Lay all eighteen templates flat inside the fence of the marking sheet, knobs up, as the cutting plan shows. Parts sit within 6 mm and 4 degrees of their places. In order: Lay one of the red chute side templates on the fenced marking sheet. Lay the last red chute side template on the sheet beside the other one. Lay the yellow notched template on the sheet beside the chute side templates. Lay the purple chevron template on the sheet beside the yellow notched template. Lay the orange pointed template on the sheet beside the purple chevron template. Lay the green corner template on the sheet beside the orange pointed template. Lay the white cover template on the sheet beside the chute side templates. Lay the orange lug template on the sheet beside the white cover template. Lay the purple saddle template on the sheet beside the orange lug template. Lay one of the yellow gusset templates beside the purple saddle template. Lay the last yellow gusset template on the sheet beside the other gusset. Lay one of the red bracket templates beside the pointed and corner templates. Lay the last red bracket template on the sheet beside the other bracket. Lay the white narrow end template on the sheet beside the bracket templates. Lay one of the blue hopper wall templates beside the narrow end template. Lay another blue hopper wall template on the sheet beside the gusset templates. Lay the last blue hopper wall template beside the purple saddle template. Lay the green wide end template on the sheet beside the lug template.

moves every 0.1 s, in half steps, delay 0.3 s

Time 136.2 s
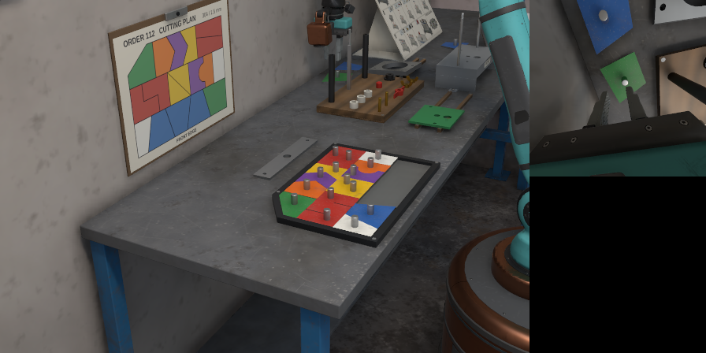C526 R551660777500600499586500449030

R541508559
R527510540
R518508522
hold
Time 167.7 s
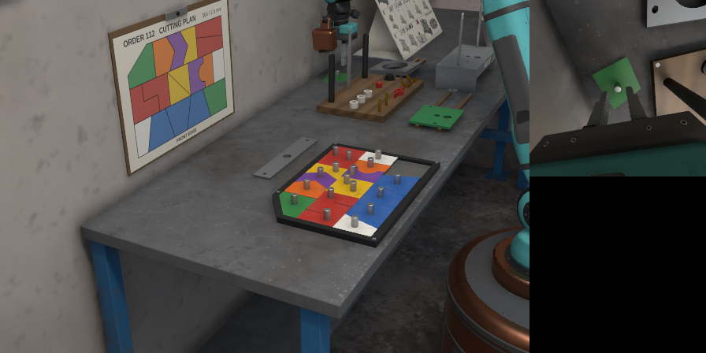C526 R553664773500600500586500449030

R501518497
R501504497
hold
R502498499500500500470
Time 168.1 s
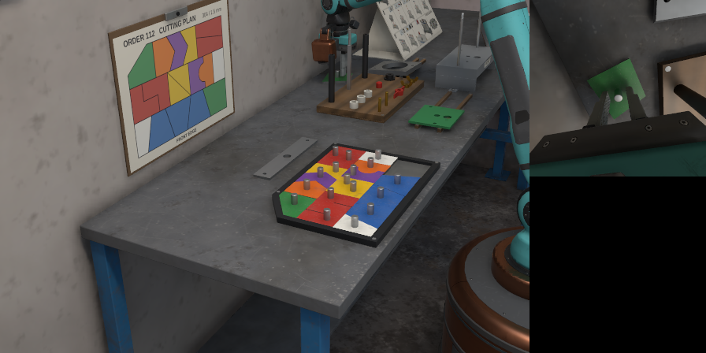C526 R552672773500600500586500449030

hold
hold
hold
R501494497
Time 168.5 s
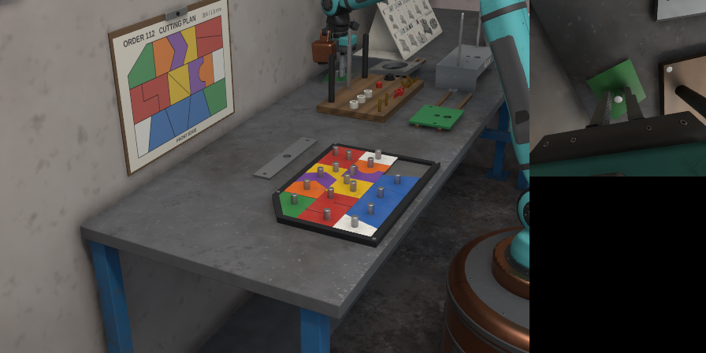C526 R552673773500600500586500449013

R501480497
R501462497
R501444497
R502440496
R502456499
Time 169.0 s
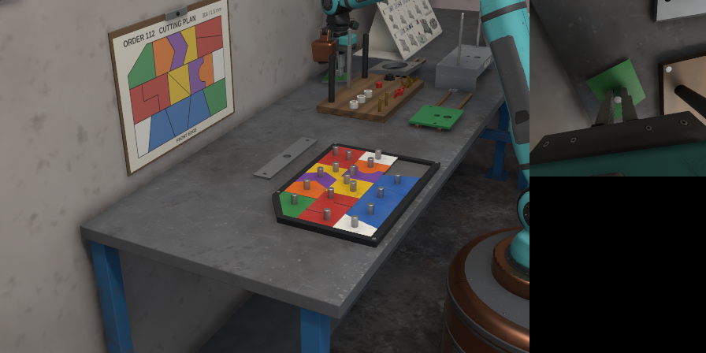C526 R552672773500600500586500449013

R502476499
hold
R501496497
hold
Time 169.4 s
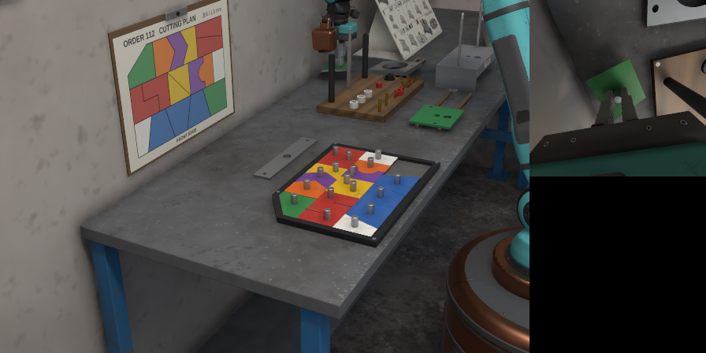C526 R553663773500600500586500449013

R501492494
R498482489
R494466477
R483440451
R472422424500502500500
R464410401500504500500
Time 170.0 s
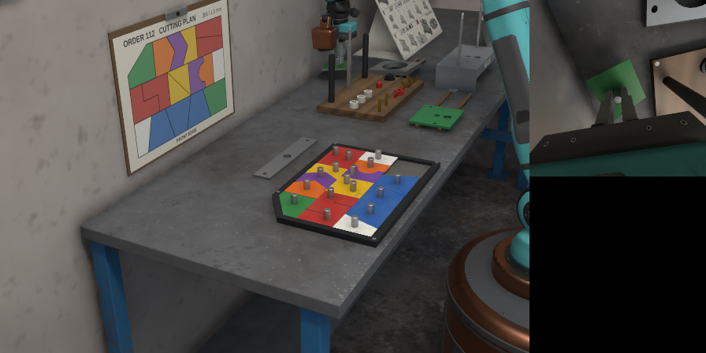C526 R552662772500600500586500449013

R459408387500506500500
R457410381500506500500
R457412377500506500500
R457418374
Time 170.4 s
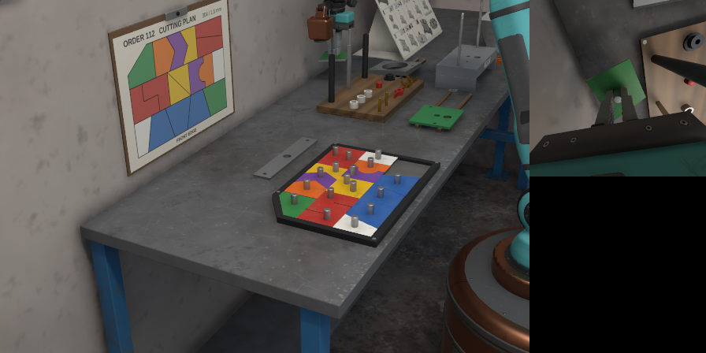C526 R548651761500600500585500448013

R460422372498504501500
R467430367498504501500
R475438362498506501500
R485452355500506500500
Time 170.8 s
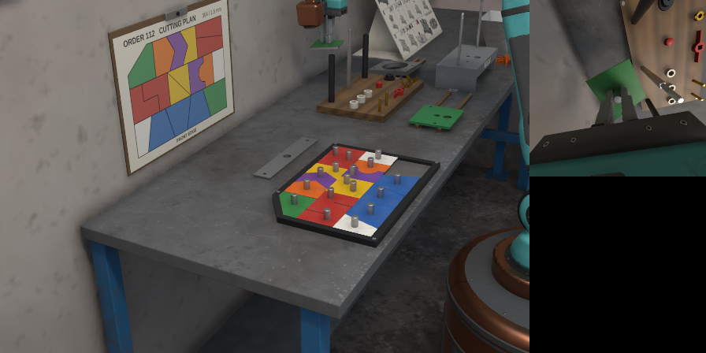C526 R540636740501600500583500445013

R496466353500506500500
R506482350
R518496349498504501500
R528510350498506501500
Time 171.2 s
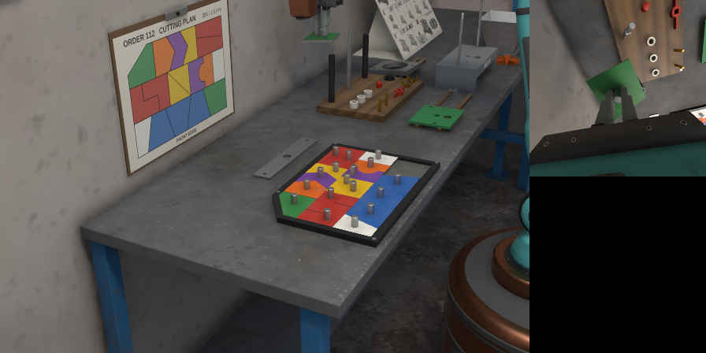C526 R536625716500600500582500442013

R537522353498506501500
R547534356498506501500
R553542362498506501500
R557548364
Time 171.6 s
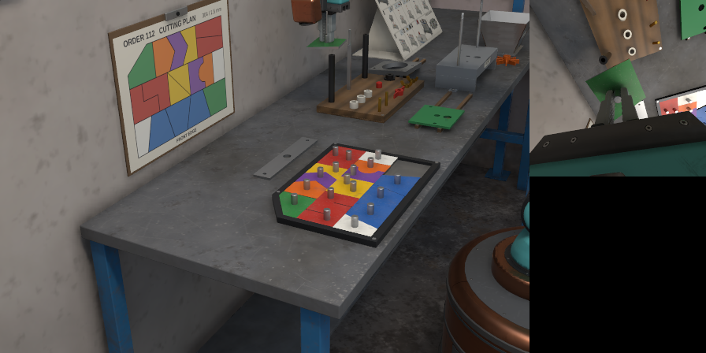C526 R539624686500600501579500439013

R558550365500504500500
R558552365500506500500
R558552365498506501500
R556552367497506499500
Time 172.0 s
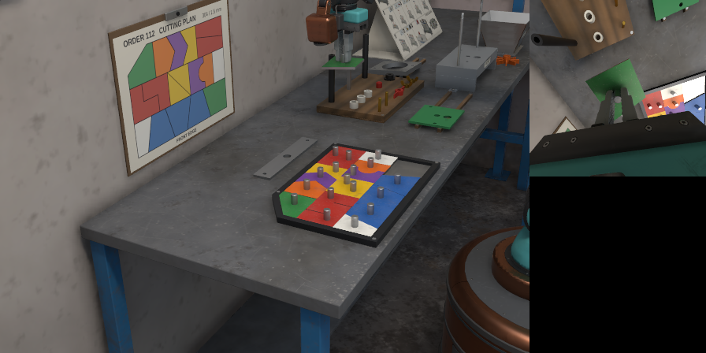C526 R547630664500600500578500437013

R556552367497504499500
R557554368497506499500
R559554367
R557556368498506501500
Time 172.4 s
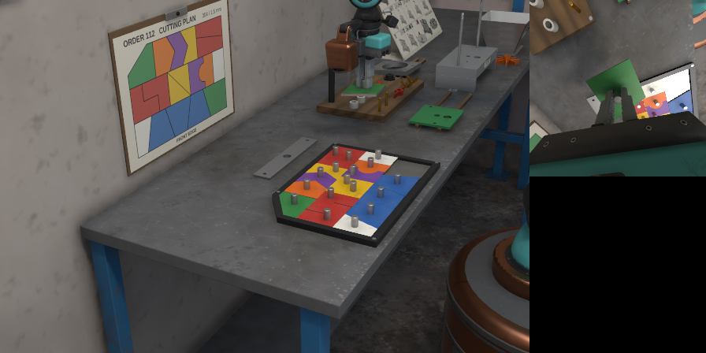C526 R557640641500600501575501434013

R555556372
R548554387498504501500
R540552407497504499500
R529550436
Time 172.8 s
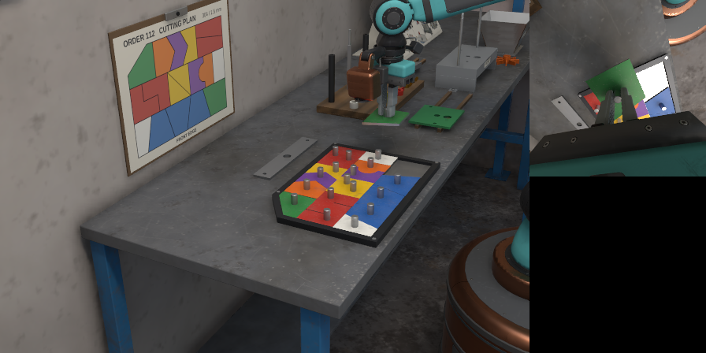C526 R567650617500600501573500432013

R519550460
R509542482
R504534492
R502518499
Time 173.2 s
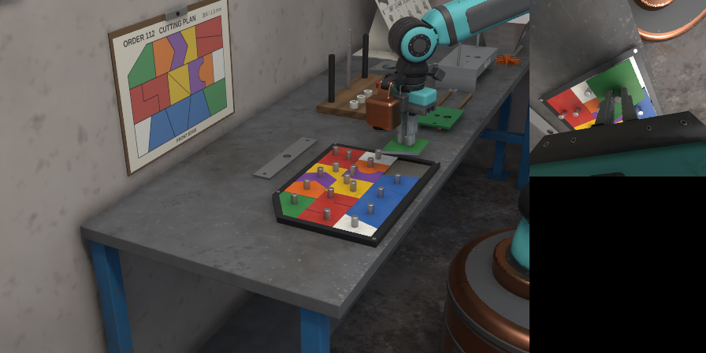C526 R575660599500600500572500430013

hold
hold
hold
hold
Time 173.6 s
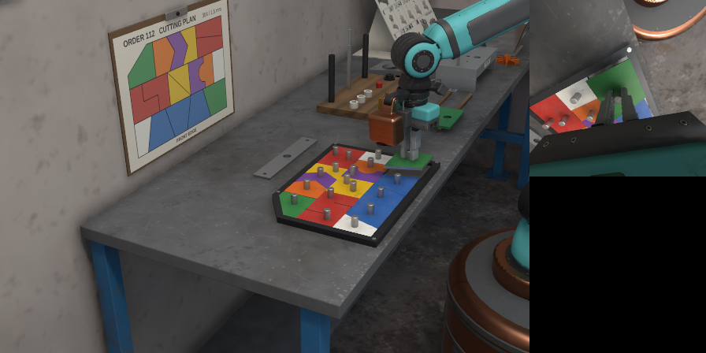C526 R576666598500600500572500430013

hold
R501500502
R502500503
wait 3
R502508499
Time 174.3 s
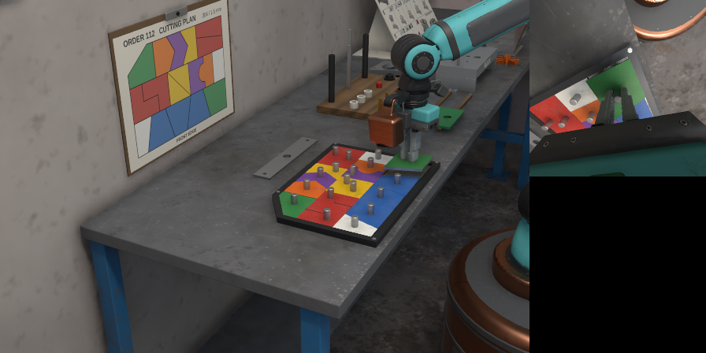C526 R576667598500600500572500430013

R500516500
R500522500
R500518500
R500512500
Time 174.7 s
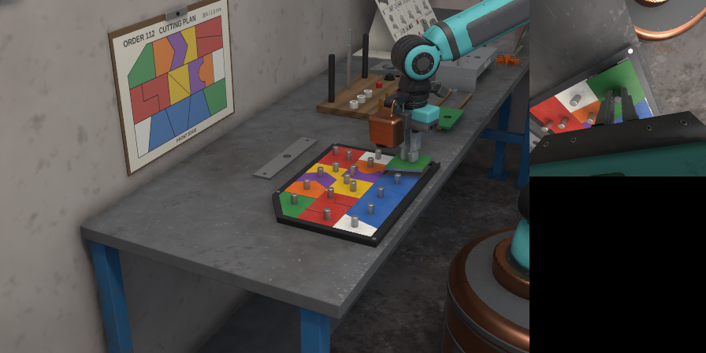C526 R576668598500600500572500430013

R500506500
R500502500
hold
hold
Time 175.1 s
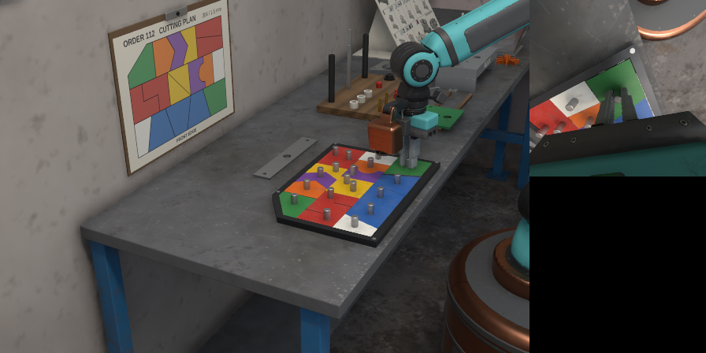C526 R575671598500600500572500430013

hold
R502498499500500500517
hold
hold
hold
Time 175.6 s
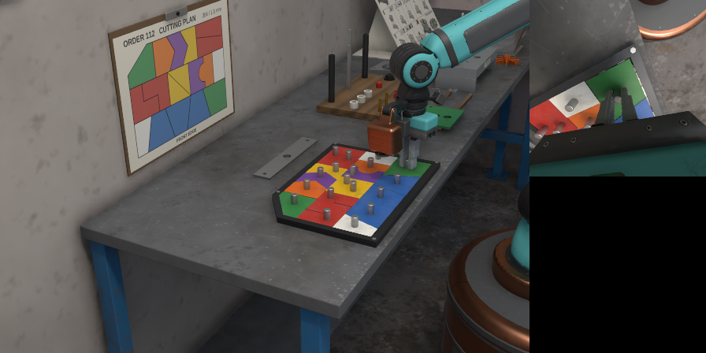C526 R575671598500600500572500430013

R501488502
R501470502
R503436505
R509396513
R516372523
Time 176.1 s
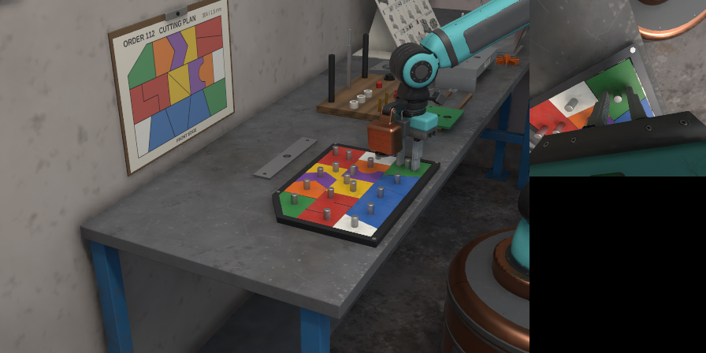C526 R575671598500600500572500430030

R525366536
R527382540
R526404541
R520430532
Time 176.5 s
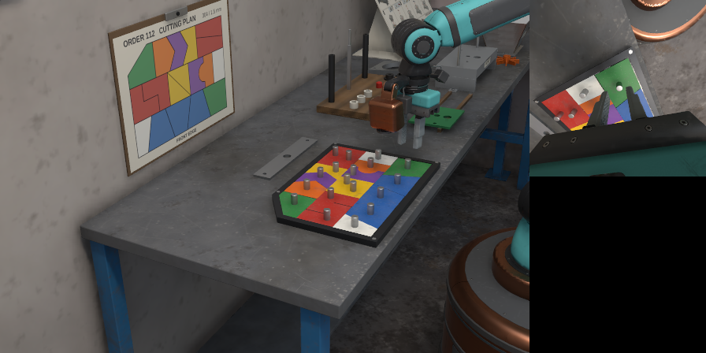C526 R576656600500600500572500430030

R516452523
R512468514
R507484507
hold
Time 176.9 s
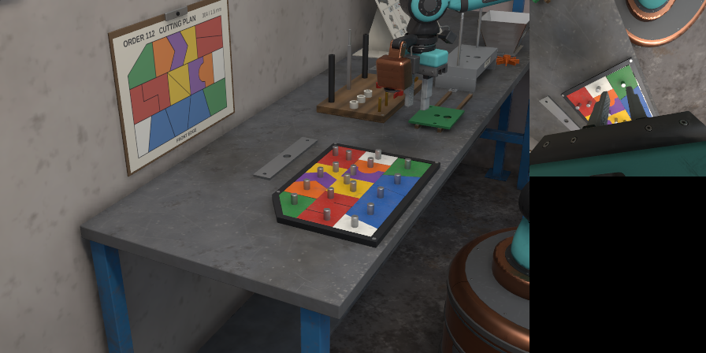C526 R581637608500600499572499430030

hold
hold
hold
hold
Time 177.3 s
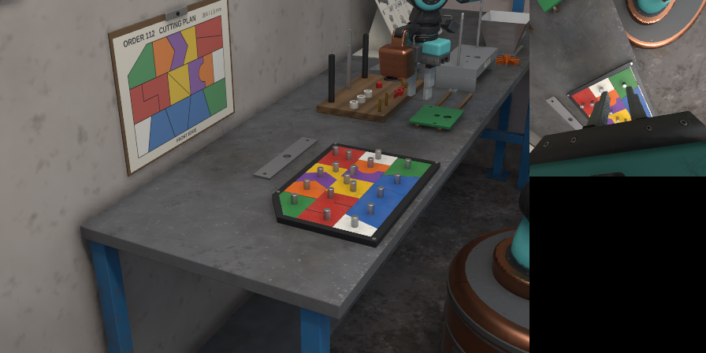C526 R581634609500600500572499430030

hold
hold
hold
hold
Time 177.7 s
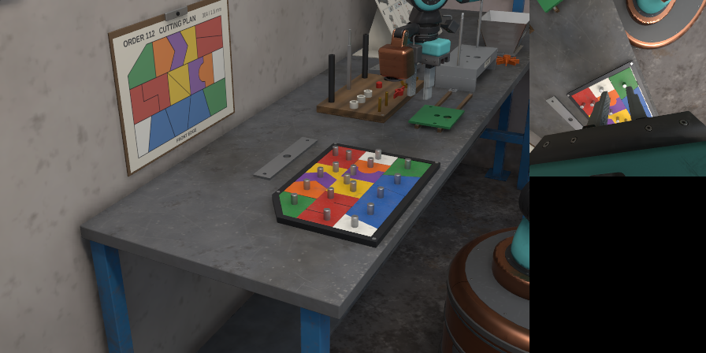C526 R581634609500600500572500430030

hold
hold
hold
hold
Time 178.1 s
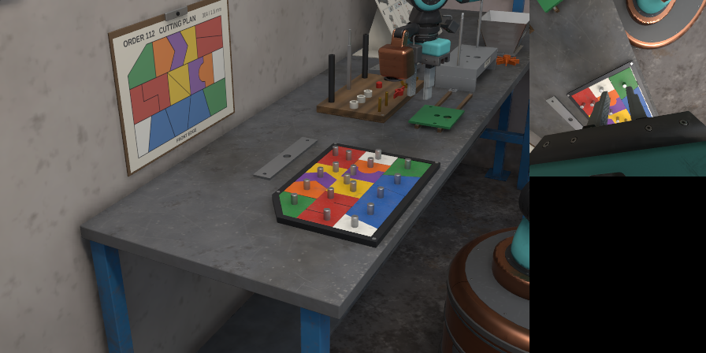C526 R581634609500600500572500430030

done
